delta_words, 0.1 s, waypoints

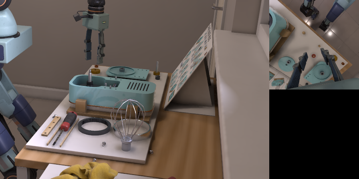R -134 512 1701, -1 100 -1, -73 0 68, 57. Base. Camera 1366, 2 35 93, 100 -6 0

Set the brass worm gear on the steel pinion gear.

R left 2 down 17 away 52 ccw 12 B500500500
